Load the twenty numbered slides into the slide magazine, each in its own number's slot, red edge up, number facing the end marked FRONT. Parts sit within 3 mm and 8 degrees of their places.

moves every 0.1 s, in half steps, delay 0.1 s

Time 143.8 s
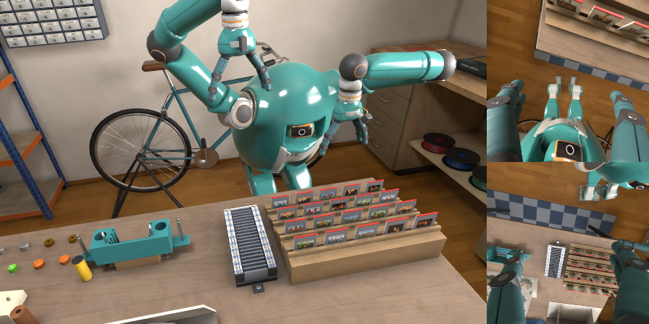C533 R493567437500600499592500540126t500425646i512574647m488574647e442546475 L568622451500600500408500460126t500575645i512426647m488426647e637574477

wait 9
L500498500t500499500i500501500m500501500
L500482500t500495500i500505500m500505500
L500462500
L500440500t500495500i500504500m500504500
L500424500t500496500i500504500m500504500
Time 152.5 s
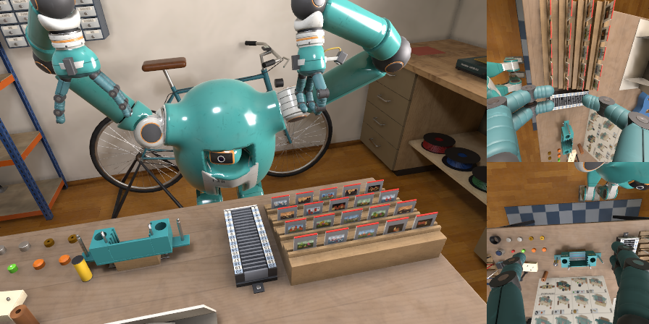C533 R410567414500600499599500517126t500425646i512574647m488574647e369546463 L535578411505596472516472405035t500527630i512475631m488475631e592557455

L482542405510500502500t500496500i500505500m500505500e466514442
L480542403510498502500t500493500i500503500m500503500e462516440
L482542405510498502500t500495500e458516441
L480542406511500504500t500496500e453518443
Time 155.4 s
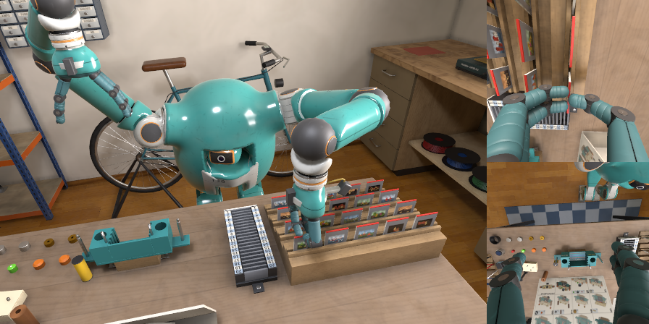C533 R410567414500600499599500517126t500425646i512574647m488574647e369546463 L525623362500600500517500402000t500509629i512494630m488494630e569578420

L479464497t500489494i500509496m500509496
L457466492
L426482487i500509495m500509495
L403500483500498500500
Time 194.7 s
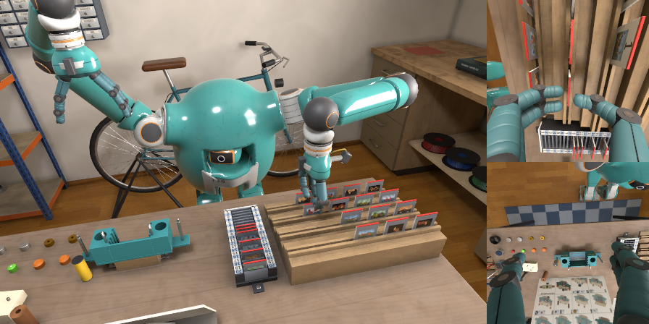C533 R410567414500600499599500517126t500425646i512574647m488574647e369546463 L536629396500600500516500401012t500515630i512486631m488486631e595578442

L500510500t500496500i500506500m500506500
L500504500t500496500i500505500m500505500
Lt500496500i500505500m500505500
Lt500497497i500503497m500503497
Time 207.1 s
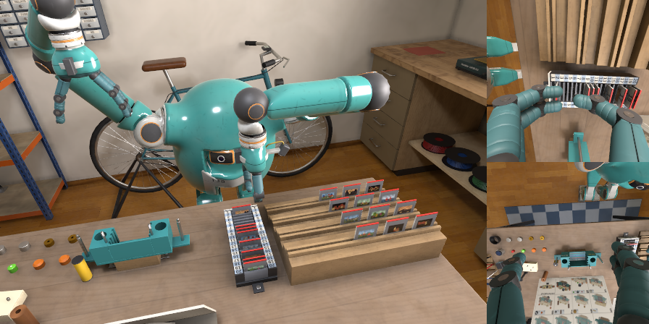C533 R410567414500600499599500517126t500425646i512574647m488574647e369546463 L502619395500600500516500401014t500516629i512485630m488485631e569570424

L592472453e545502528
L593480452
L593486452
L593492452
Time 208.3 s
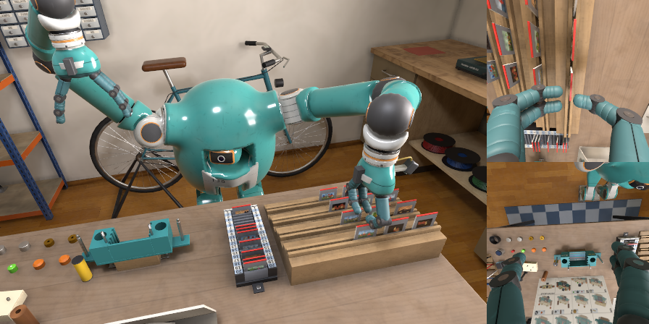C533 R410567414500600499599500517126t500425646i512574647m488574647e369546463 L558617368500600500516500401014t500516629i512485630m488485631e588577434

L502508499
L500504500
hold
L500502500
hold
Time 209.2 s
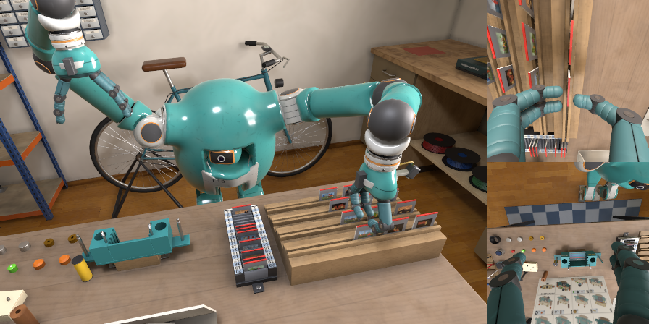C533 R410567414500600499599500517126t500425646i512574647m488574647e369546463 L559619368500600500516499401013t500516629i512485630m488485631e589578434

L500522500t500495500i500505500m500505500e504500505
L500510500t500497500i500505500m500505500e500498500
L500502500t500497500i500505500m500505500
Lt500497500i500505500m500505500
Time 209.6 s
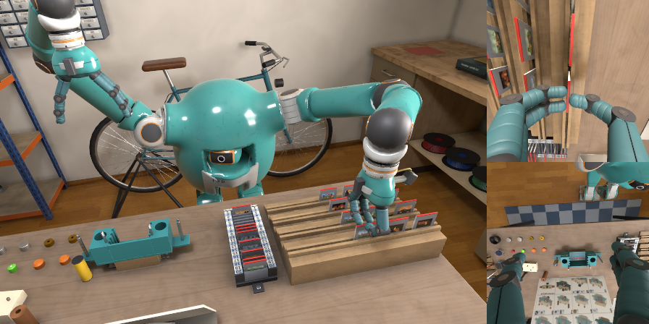C533 R410567414500600499599500517126t500425646i512574647m488574647e369547463 L558623368500600500516500401001t500510629i512491631m488491631e589579434

Lt500499499i500501499m500501499
L500500500t500495496i500504497m500504497
L500488500t500491493i500507495m500507495
L497472500t500490493i500508495m500508495
L486462499t500490494i500509495m500509495
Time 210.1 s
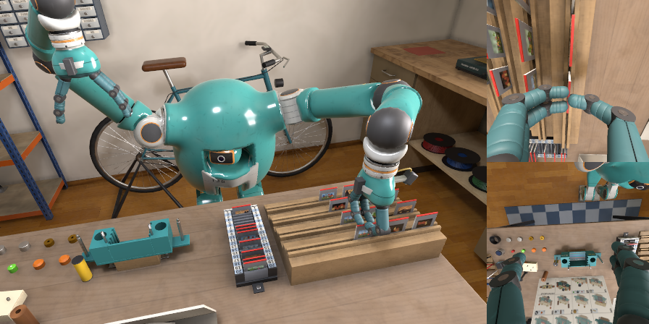C533 R410567414500600499599500517126t500425646i512574647m488574647e369546463 L559622368500600500516500401000t500509628i512493630m488493630e589579434

L469460500
L439464500
L413472500
L399482499
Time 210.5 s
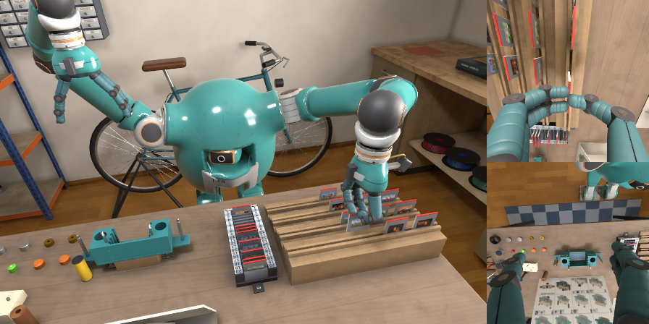C533 R410567414500600499599500517126t500425646i512574647m488574647e369546463 L551614367500600499516499401000t500508628i512493630m488493630e584575432

L397490499
L397498499501500502500e441486469
L397502499e438486471
L397508499
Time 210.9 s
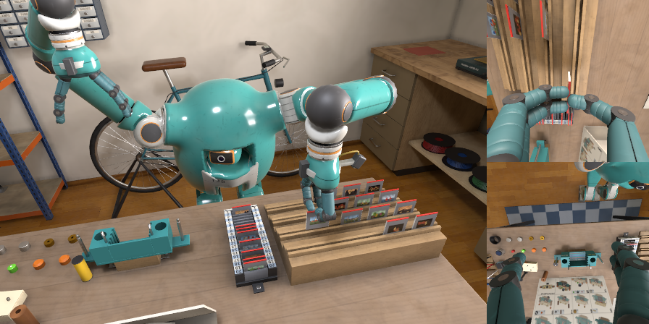C533 R410567414500600499599500517126t500425646i512574647m488574647e369546463 L529611367500600500516500401000t500508628i512493630m488493630e573572425

L398514501500500500500
L399524499
L409534499
L436548499
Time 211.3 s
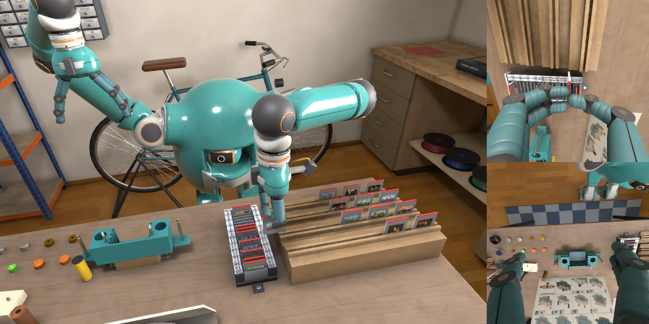C533 R410567414500600499599500517126t500425646i512574647m488574647e369546463 L506614367500600500516500401000t500508628i512493630m488493630e558572418

L463554500
L486544499
L497530500
L500518500
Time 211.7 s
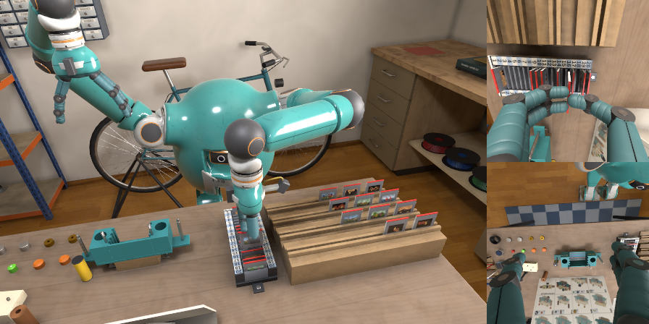C533 R410567414500600499599500517126t500425646i512574647m488574647e369546463 L497624367500600500516500401000t500508628i512493630m488493630e553576415

L500508500
L500504500
hold
hold
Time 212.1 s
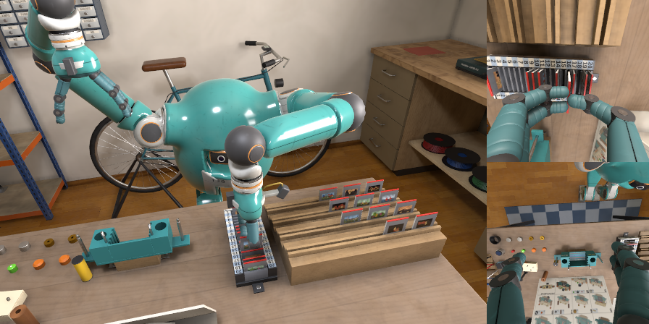C533 R410567414500600499599500517126t500425646i512574647m488574647e369546463 L497627367500600500516500401000t500508628i512493630m488493630e553577415

hold
L500506500
L500512500
L500514500
L500512500
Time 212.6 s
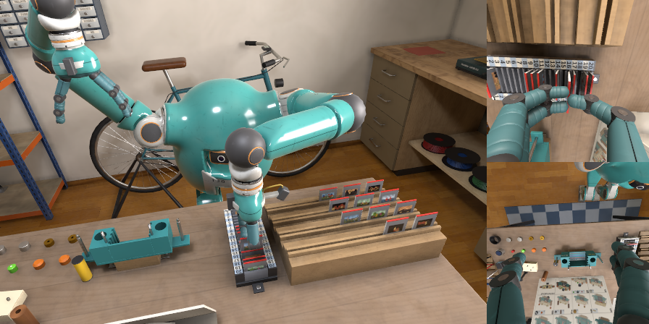C533 R410567414500600499599500517126t500425646i512574647m488574647e369546463 L497628367500600500516500401000t500508628i512493630m488493630e554578415

L500516500
L500518500
L500516500
L500514500
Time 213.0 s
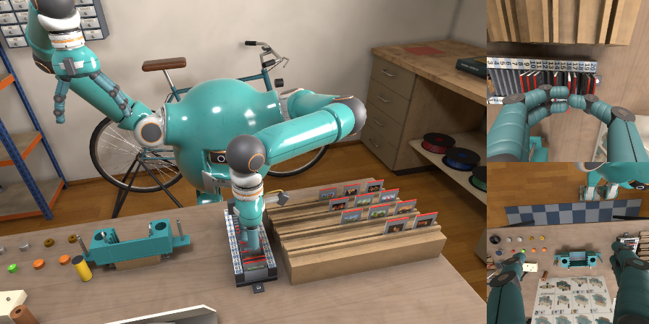C533 R410567414500600499599500517126t500425646i512574647m488574647e369546463 L497632367500600500516500401000t500508628i512493630m488493630e554580414

hold
hold
hold
L500502500t500495497i500505497m500505497
Lt500500499i500501500m500501500
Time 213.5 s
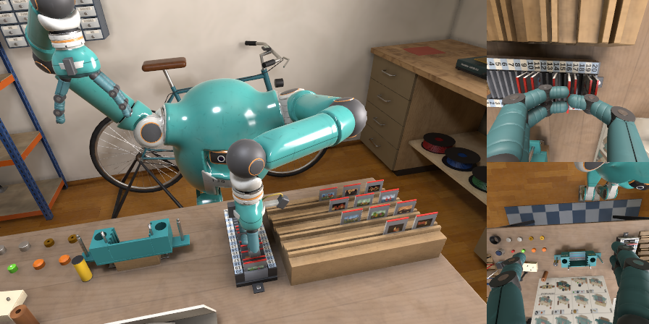C533 R410567414500600499599500517126t500425646i512574647m488574647e369546463 L497634367500600500516500401000t500508628i512493630m488493630e554580414

Lt500502500i500499500m500499500
Lt500503500i500497500m500497500
L500498500t500503500i500496500m500496500
L500492500t500505500i500493500m500493500
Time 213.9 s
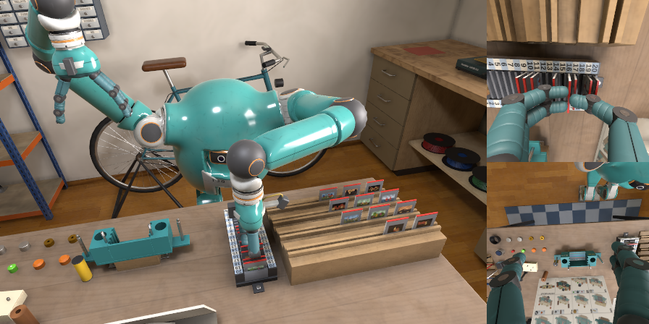C533 R410567414500600499599500517126t500425646i512574647m488574647e369546463 L497634366500600500516500401002t500511629i512492630m488492630e554581414

L504478502
L514464504t500503501
L543454513
L574454521
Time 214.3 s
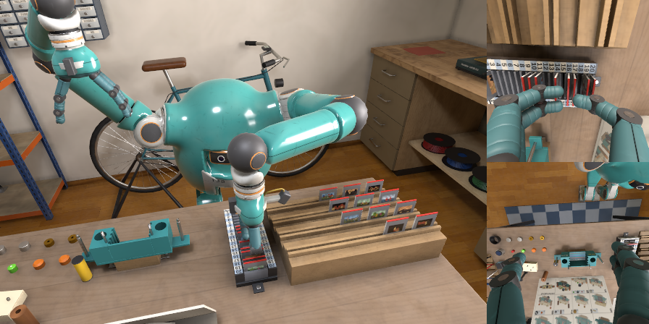C533 R410567414500600499599500517126t500425646i512574647m488574647e369546463 L498630367500600500516500401013t500516629i512486630m488486630e555579415

L596464526
L603474528e583486545
L604484529e581490549
L605488531
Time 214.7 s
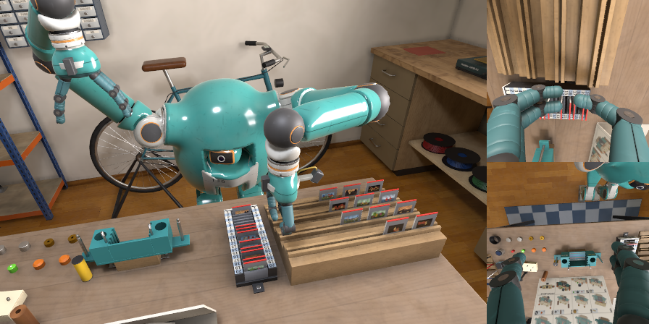C533 R410567414500600499599500517126t500425646i512574647m488574647e369546463 L517621372500600499516499401014t500516630i512485630m488485630e571575423

L607494529
L606500528
L602504526
L593508526
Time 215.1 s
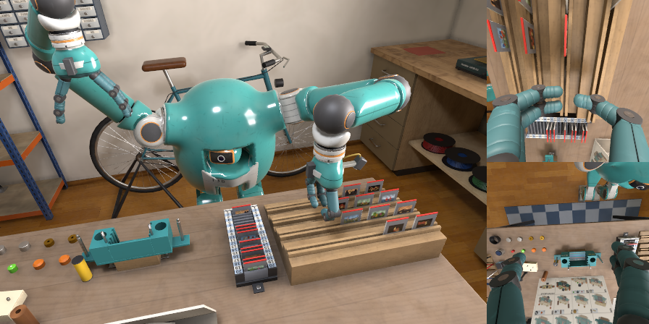C533 R410567414500600499599500517126t500425646i512574647m488574647e369546463 L540620379499600500516500401014t500516630i512485630m488485630e588576435

L567510519
L539512511
L517512504
L506508500
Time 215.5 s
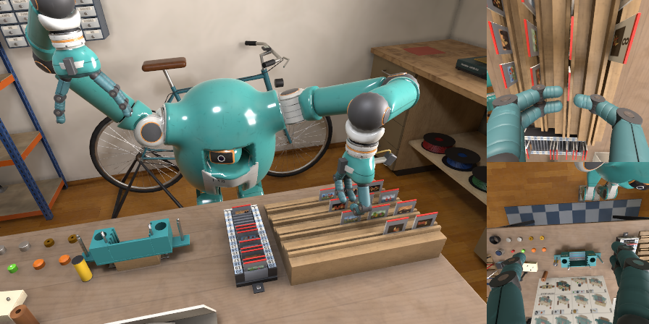C533 R410567414500600499599500517126t500425646i512574647m488574647e369546463 L555622383500600500516500401014t500516630i512485630m488485630e597578444

L500506500
hold
hold
hold
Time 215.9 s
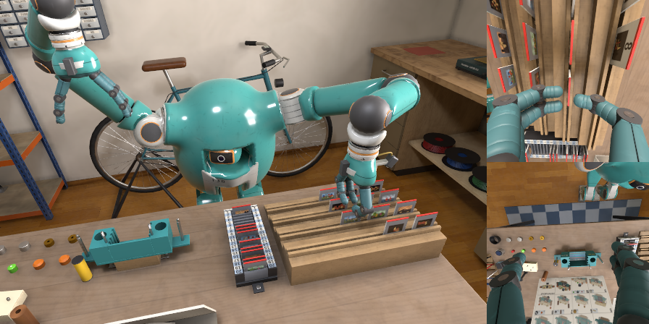C533 R410567414500600499599500517126t500425646i512574647m488574647e369546463 L556623384500600500516500401014t500516630i512485630m488485630e598579444

L499514498t500494500i500505500m500505500
L500526497
L502522499t500495500i500505500m500505500
L500510500t500496500i500505500m500505500
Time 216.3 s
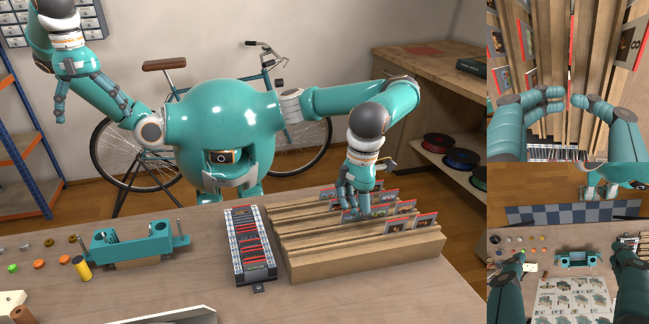C533 R410567414500600499599500517126t500425646i512574647m488574647e369546463 L556627383500600500516500401005t500511630i512489630m488489631e598580444

Lt500497500i500505500m500505500
Lt500496500i500505500m500505500
Lt500499498i500501499m500501499
L500500500t500494495i500504497m500504497
L500488500t500490492i500508494m500508494e497488503
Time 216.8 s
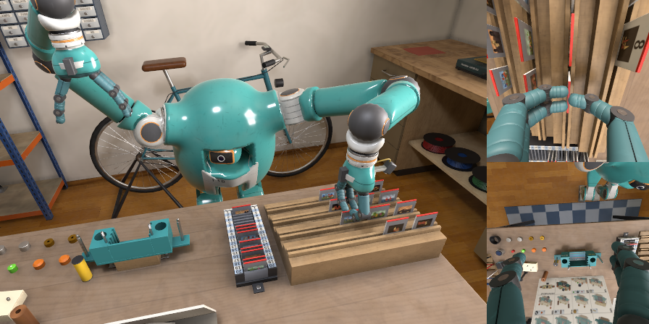C533 R410567414500600499599500517126t500425646i512574647m488574647e369546463 L556627383500600500516500401000t500509630i512493631m488493631e598580444

L500472500
L494454502t500490493i500509495m500509495
L484444506
L458438512
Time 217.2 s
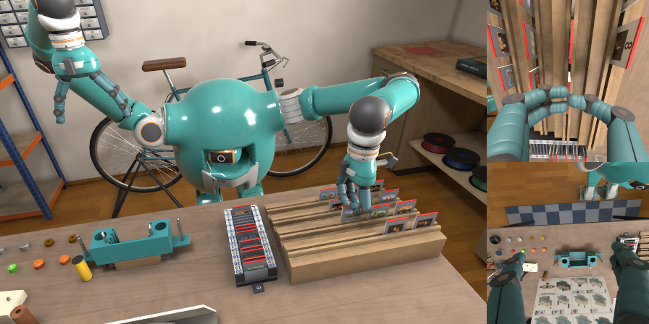C533 R410567414500600499599500517126t500425646i512574647m488574647e369546463 L555622384500600500516500401000t500508628i512493630m488493630e597577444

L432442522
L413454527
L405466531
L401478532e455472472
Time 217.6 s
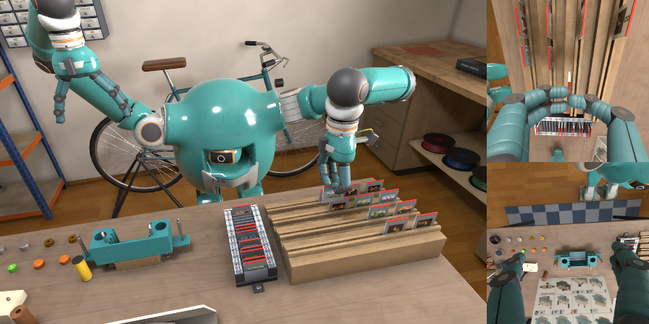C533 R410567414500600499599500517126t500425646i512574647m488574647e369546463 L542610388500600500516500401000t500508628i512493630m488493630e591572440

L398488532e450470472
L398498532
L401504532
L403514531
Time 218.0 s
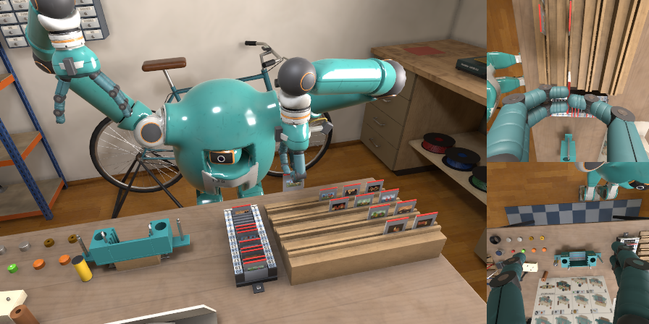C533 R410567414500600499599500517126t500425646i512574647m488574647e369546463 L520607394500600500516500401000t500508628i512493630m488493630e581566434

L403522531500500500500
L407536530
L417550526
L443562517501500502500
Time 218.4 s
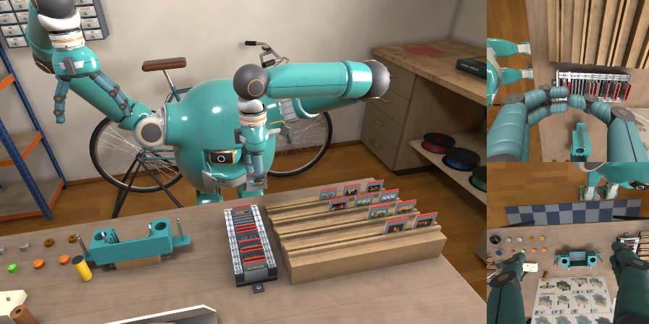C533 R410567414500600499599500517126t500425646i512574647m488574647e369546463 L498611401501600499516499401000t500508628i512493630m488493630e568564426

L471564509
L490550503e497516490
L498534501e500506497
L500518500e502504499
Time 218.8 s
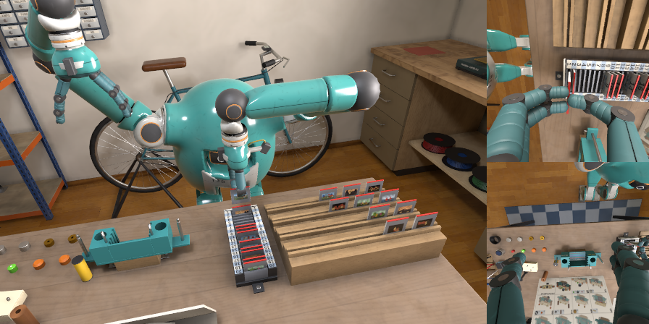C533 R410567413500600499599500517126t500425646i512574647m488574647e369546463 L490624403500600500516500401000t500508628i512493630m488493630e562568422

L500510500
hold
hold
L500500500
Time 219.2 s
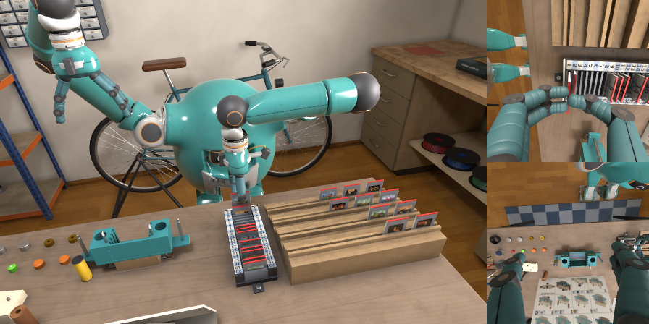C533 R410567414500600499599500517126t500425646i512574647m488574647e369546463 L490627404500600500516500401000t500508628i512493630m488493630e563569422

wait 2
L500504500500502500500
L498510501
L498512501
L500512500
L500516500
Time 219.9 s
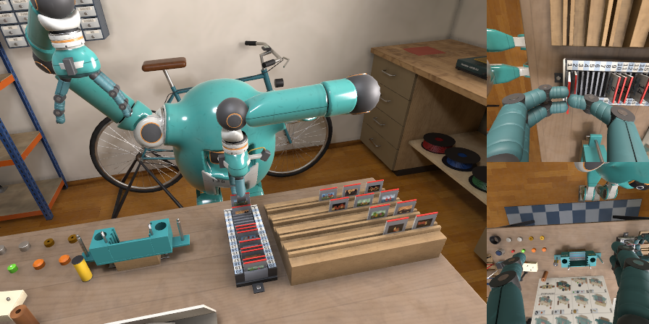C533 R410567414500600499599500517126t500425646i512574647m488574647e369546463 L490629404500600500515500401000t500508628i512493630m488493630e563569421

L500520500
L502518499
L502512499
L500506500
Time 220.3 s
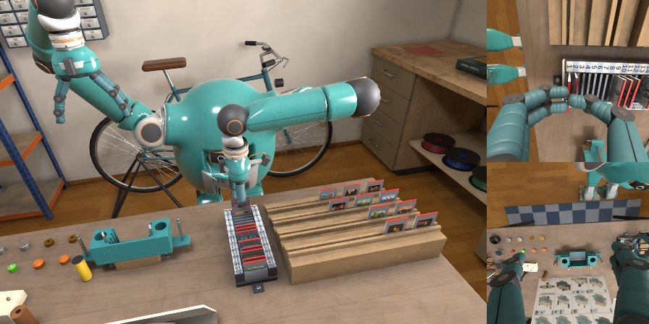C533 R410567414500600499599500517126t500425646i512574647m488574647e369546463 L490632403500600500515500401000t500508628i512493630m488493630e563571420

hold
Lt500490495
hold
Lt500493496i500507496m500507496
L500502500t500498499i500503499m500503499
Lt500501500i500499500m500499500
